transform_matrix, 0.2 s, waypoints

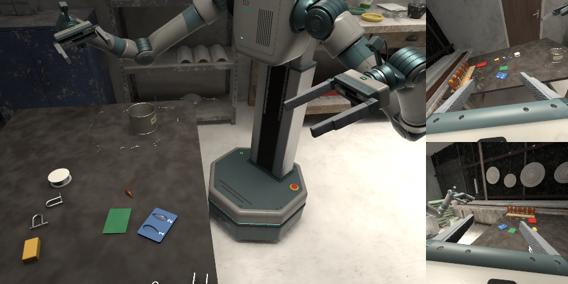R 687 -220 309, 14 99 -7, 96 -15 -22, 128. L 485 450 287, 82 -45 -36, -52 -84 -14, 128. Camera 1005 720 638, -53 -58 -61, -74 67 0
right matrix: 0.231 0.963 0.139 0.687 0.038 -0.151 0.988 -0.220 0.972 -0.223 -0.071 0.309; gripper: 0.128
left matrix: 0.243 -0.524 0.816 0.485 -0.302 -0.841 -0.449 0.450 0.922 -0.137 -0.363 0.287; gripper: 0.128

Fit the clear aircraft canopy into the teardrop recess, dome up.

right matrix: 0.230 0.963 0.138 0.688 0.037 -0.151 0.988 -0.221 0.972 -0.223 -0.070 0.309
left matrix: 0.442 -0.463 0.768 0.543 -0.499 -0.839 -0.218 0.417 0.745 -0.286 -0.602 0.257; gripper: 0.111
